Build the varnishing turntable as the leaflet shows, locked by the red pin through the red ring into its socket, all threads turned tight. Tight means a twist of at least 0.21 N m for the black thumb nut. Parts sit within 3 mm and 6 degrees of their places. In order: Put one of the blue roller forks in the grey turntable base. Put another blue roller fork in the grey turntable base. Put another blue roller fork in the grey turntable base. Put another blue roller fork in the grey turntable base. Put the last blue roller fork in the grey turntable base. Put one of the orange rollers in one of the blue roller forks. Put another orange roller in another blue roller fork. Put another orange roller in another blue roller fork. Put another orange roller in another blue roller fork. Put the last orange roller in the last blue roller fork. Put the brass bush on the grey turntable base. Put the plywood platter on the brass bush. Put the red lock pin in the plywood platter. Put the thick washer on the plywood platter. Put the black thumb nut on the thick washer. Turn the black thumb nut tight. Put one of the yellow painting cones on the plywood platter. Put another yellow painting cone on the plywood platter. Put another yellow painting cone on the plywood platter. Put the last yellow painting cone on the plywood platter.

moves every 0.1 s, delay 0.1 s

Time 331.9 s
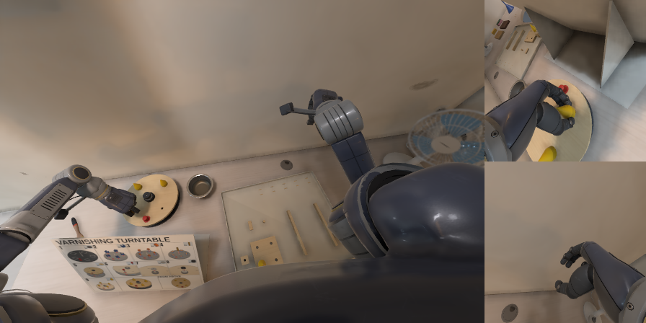C557 R558593356513591540527458587036t515521624i523572625m507572625r490540566l478539559e594612285 L382674300479598507408478533022t515474624i524438626m506437625r490458556l478458551e380589239 E483557

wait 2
Lm500510496r500499500
hold
L501499500
L502499500
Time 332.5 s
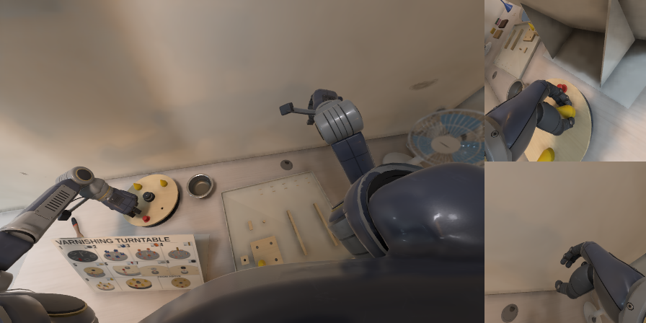C557 R558593356513591540527458587036t515521624i523572625m507572625r490540566l478539559e594612285 L383674300479597508408477533022t515474624i524438626m507437625r490457556l478458551e380589239 E483557

hold
hold
hold
L501503499
L501507499499500501500
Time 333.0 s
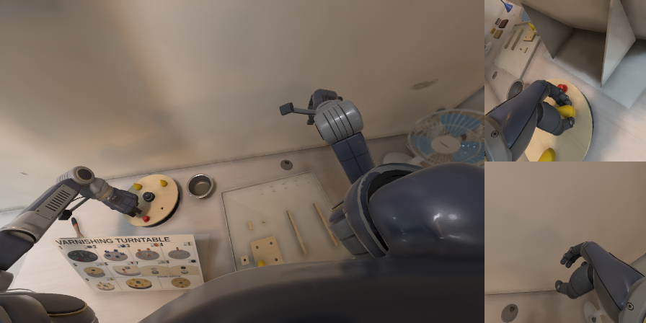C557 R558593356513591540527458587036t515521624i523572625m507572625r490540566l478539559e594612285 L383675300479597508408477533022t515474624i524438626m507437625r490457556l478458551e380589239 E483557

L501507499
L501504499
L501502498500500499500
L501501498499500497500
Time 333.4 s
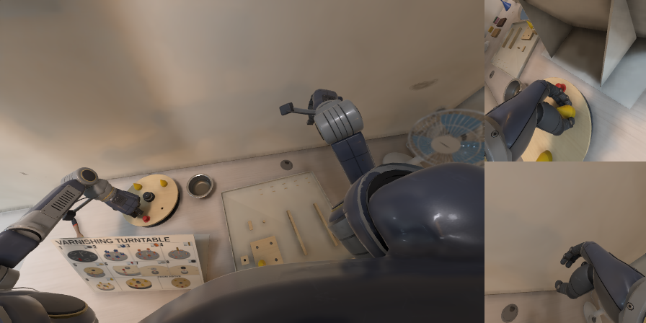C557 R558593356513591540527458587036t515521624i523572625m507572625r490540566l478539559e594612285 L383677300479597507408478533022t515474624i524438626m507437625r490457556l478458551e381591240 E483557

L499500499497500493500
L497500501496500488500t503477492m499510496
L496501501496500487500
L497503500496500489500
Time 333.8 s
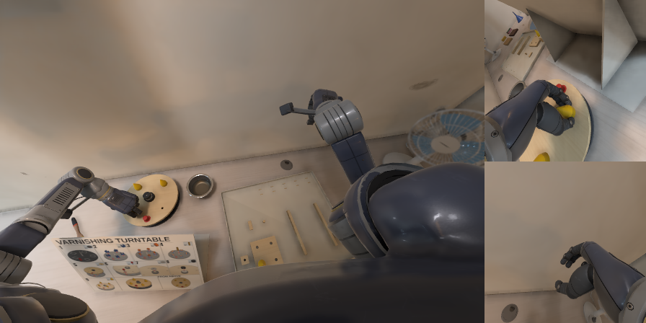C557 R558593356513591540527458587036t515521624i523572625m507572625r490540566l478539559e594612285 L383678300493600501406493534022t515474624i524438626m506437625r490457556l478458551e383592247 E483557

L499503500498500494500
L500503499
hold
hold
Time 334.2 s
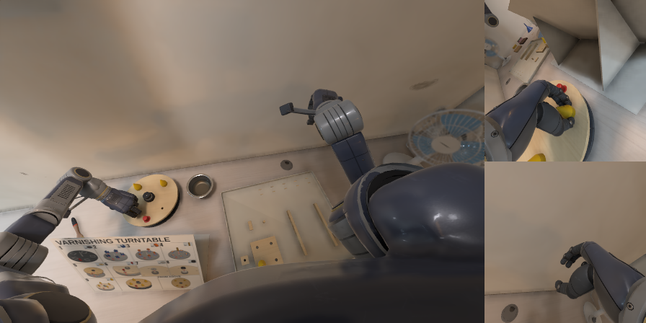C557 R558593356513591540527458587036t515521624i523572625m507572625r490540566l478539559e594612285 L382679300499600500406499534022t515474624i524438626m506437625r490457556l478458551e385594251 E483557

L500501499
hold
hold
Lt502482495i498510496m500508497
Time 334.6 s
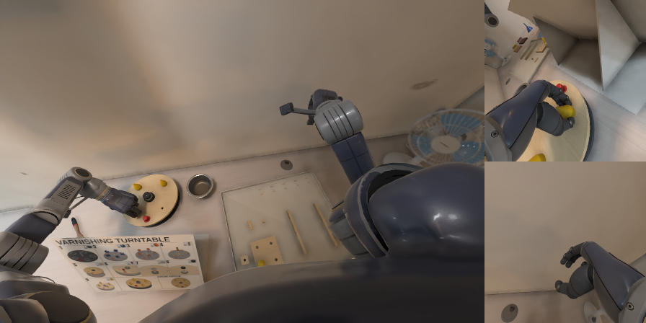C557 R558593356513591540527458587036t515521624i523572625m507572625r490540566l478539559e594612285 L382679300499600499406499534022t515474624i524438626m506437625r490457556l478458551e385594251 E483557

Lt501494499i499504499m500503499
Lt500501500i500499500m500499500
Lt500502500i500498500m500498500
Lt500502500i500496500m500496500
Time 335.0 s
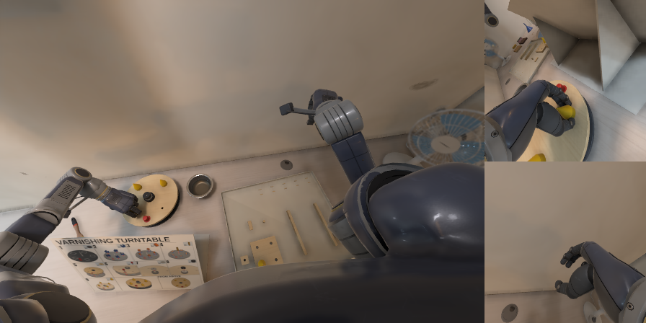C557 R558593356513591540527458587036t515521624i523572625m507572625r490540566l478539559e594612285 L382679300499600499406499534025t515477624i524437626m506436625r490457556l478458551e385594251 E483557

Lt500503500i500495500m500495500
Lt500510500i500483500m500485500r500502503l501502502
Lt500514500i500478499m500478499r500503504l501503503
Lt500509500i500476498m500479499r500502507l500501504
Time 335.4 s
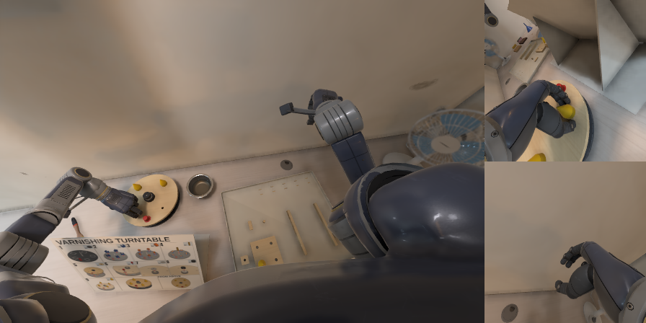C557 R558593356513591540527458587036t515521624i523572625m507572625r490540566l478539559e594612285 L382679300499600500406499534049t515486624i524422625m506421625r490459559l479460553e385594251 E483557

L501500499500500500500i499484498m500486499l500501504
Li500499500r500500504
Li500507501m500499500
Lt500496500i500506502m500501501r500500502l501500503
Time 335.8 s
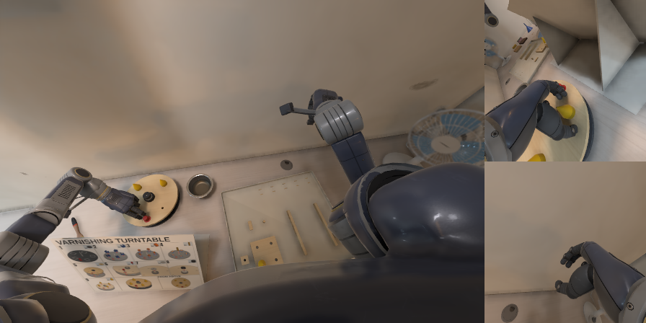C557 R558593356513591540527458587036t515521624i523572625m507572625r490540566l478539559e594612285 L382679300499600499406499534065t515490624i524412624m506408624r490460564l478461557e385594251 E483557

Lt500489500i500506501m500506501r500499500l501499501
L500500499t501483498i500508500m500509500r500500497l501499498
Lt501484498i500508500m500510500r500500497
Lt500510501i500499500m500505501r500500502l500500502
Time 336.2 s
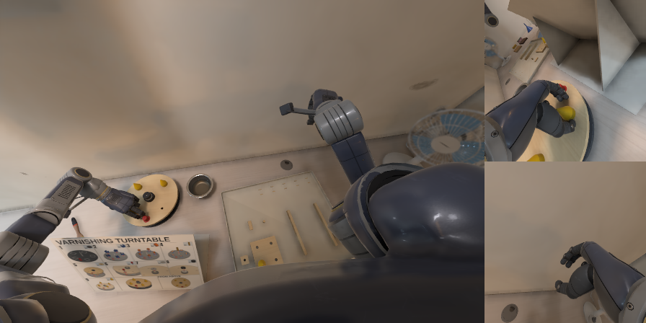C557 R558593356513591540527458587036t515521624i523572625m507572625r490540566l478539559e594612285 L382679300499600499406499534042t516475623i524420625m506417625r490460563l479460556e385594251 E483557

Lt499516501i500496500m500500501r500500502l500501503
Lt499515501i500495500r500500502l500500502
L501498499i500498500r500500501l500500501
L501495499t500501500m500498500
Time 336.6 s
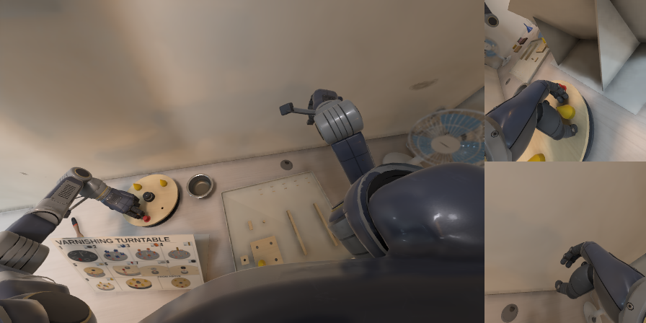C557 R558593356513591540527458587036t515521624i523572625m507572625r490540566l478539559e594612285 L382679300499600499406500534059t515491625i524416625m506417625r490460565l479461559e385594251 E483557

L500488499t500499500i500501500m500499500
L501479500e492489494
L507467501500502500500t500499500e489483492
L517461502499506500500
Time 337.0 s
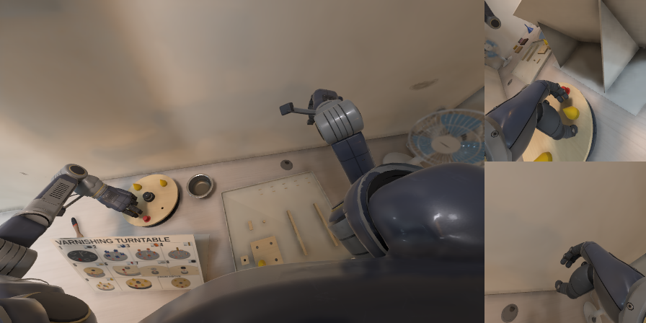C557 R559593356513591540527458587036t515521624i523572625m507572625r490540566l478539559e594612285 L384670300499600499406499535059t515490625i524417625m506416625r490460566l479461559e382589248 E483557

L536467505498512501500
L554477507498518501500e500493512
L563487507498520501500e505496521
L565493504497521501500e510500527
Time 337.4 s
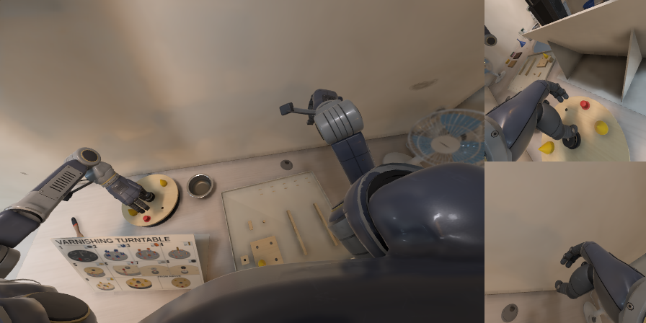C557 R558593356513591540527458587036t515521624i523572625m507572625r490540566l478539559e594612285 L407659303496600497420499559059t515490625i524417625m506416625r490460566l479461559e381585251 E483557

L566498500497521501500e514504530
L565501496498520502500e517505532
L565502492498520502500e520506533
L564503489498520501500e525507535
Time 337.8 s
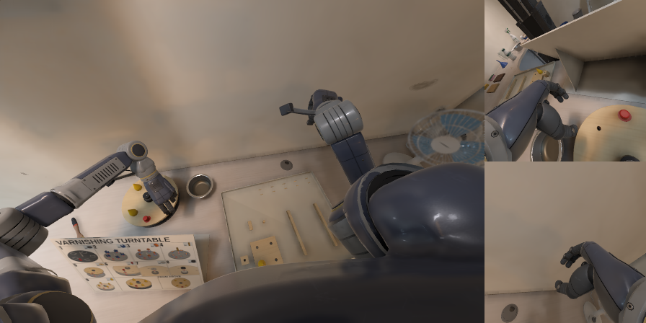C557 R559593356513591540527458587036t515521624i523572625m507572625r490540566l478539559e594612285 L432659302492600495439499579059t515490625i524417625m506416625r490460566l479461559e388587265 E483557

L564505486498520501500e529508535
L563506484499520502500e535508536
L562506480499521502500e540509535
L561507477499521502500e546509533
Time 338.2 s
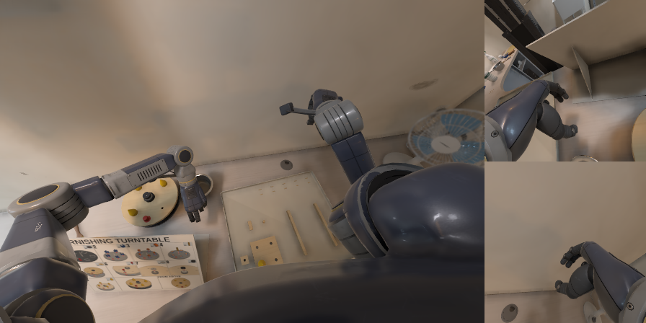C557 R558593356513591540527458587036t515521624i523572625m507572625r490540566l478539559e594612285 L459662295487599496466500594059t515490625i524417625m506416625r490460566l479461559e403590280 E483557

L559508474499520502500e551509530
L558508472500520502500
L556509469500521502500
L555510466500521503500
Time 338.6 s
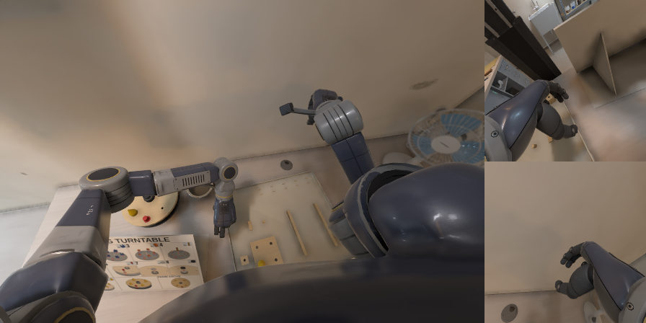C557 R558593356513591540527458587036t515521624i523572625m507572625r490540566l478539559e594612285 L484666283482598499497500600059t515490625i524417625m506416625r490460566l479461559e427595291 E483557

L553510463501521503500e569506509
L551510460501521502500e570503502
L547511459501522502500e571503494
L543512458501521502500e569504485
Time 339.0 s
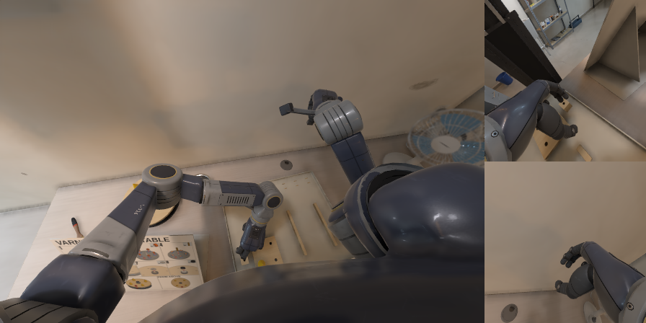C557 R558593356513591540527458587036t515521624i523572625m507572625r490540566l478539559e593612285 L506671267478597507529500596059t515490625i524417625m506416625r490460566l479461559e458597292 E483557

L536510462501519501500e560503481
L529508468500516501500e549501479
L520506476500511501500e535500482
L512504483501507500500
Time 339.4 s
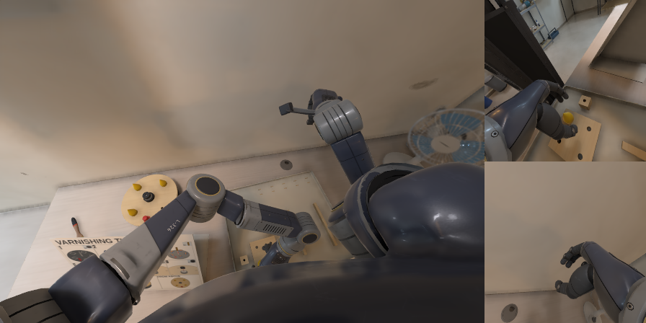C557 R558593356513591540527458587036t515521624i523572625m507572625r490540566l478539559e593612286 L519674254477597512551501586059t515490625i524417625m506416625r490460566l479461559e480598284 E483557

L505502492501504499500
L501501497
hold
hold
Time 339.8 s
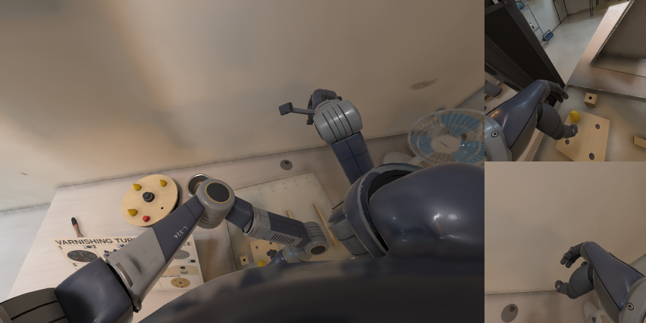C557 R558593356513591540527458587036t515521624i523572625m507572625r490540566l478539559e593612286 L521675252479597514554500584059t515490625i524417625m506416625r490460566l479461559e482598282 E483557

hold
hold
L498500499
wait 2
L499500498
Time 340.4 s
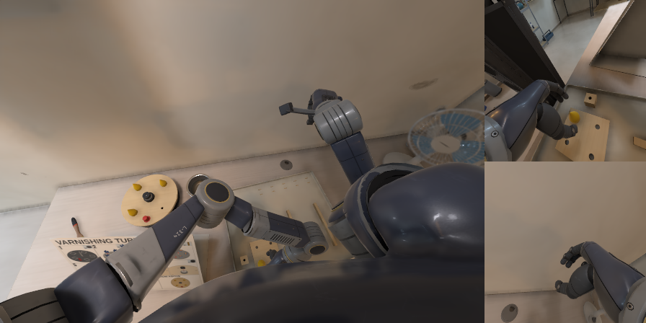C557 R558593356513591540527458587036t515521624i523572625m507572625r490540566l478539559e593612286 L521675252479597514554500584059t515490625i524417625m506416625r490460566l479461559e482598282 E483557

hold
hold
L500506499t500495500i500505500m500505500
L500514499
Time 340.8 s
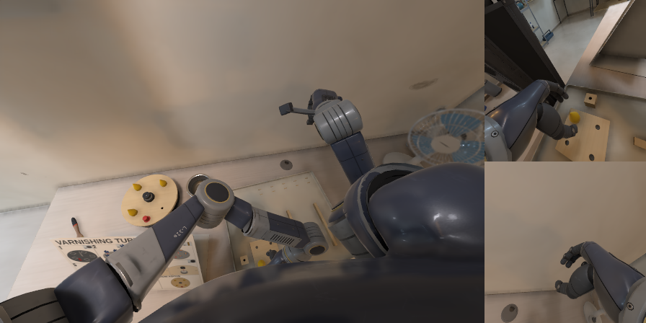C557 R558593356513591540527458587036t515521624i523572625m507572625r490540566l478539559e593612286 L521676252479597514554500584056t515489625i524418625m506418625r490460566l479461559e482598282 E483557

L499520499i500505500m500505500
L499522499t500496500i500505500m500505500
L499521499t500496500i500505500m500505500
L500518499t500496500i500505500m500505500
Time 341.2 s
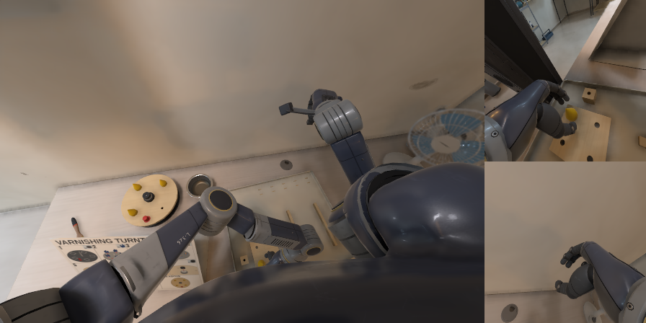C557 R558593356513591540527458587036t515521624i523572625m507572625r490540566l478539559e593612286 L521685252478597514554500584043t515483625i523425625m506425625r490460566l479461559e484602278 E483557

L500514499t500496500i500505500m500505500
L499509499t500496500i500505500m500505500
L499504499t500495500i500505500m500505500
Lt500495500i500505500m500505500
